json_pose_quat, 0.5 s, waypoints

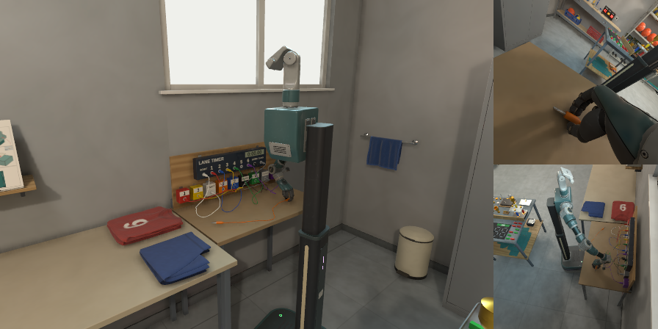R 312 -477 815, -5 -7 -100, -96 29 2, 20, tips 15 29 124, 24 64 125, 6 64 125, -10 40 66, -21 39 59. Base. Camera -601 1145 1556, 59 -76 -26, -79 -61 0
{"arm": {"position": [0.312, -0.477, 0.815], "rotation": [0.040, 0.596, -0.802, 0.015], "gripper": 0.020, "thumb": [0.015, 0.029, 0.124], "index": [0.024, 0.064, 0.125], "middle": [0.006, 0.064, 0.125], "ring": [-0.010, 0.040, 0.066], "little": [-0.021, 0.039, 0.059]}, "base": [0.000, 0.000, 0.000]}

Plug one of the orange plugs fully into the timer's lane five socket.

{"arm": {"position": [0.312, -0.477, 0.812], "rotation": [0.043, 0.593, -0.804, 0.011], "gripper": 0.008, "thumb": [0.015, 0.033, 0.124], "index": [0.024, 0.055, 0.125], "middle": [0.006, 0.058, 0.125]}}
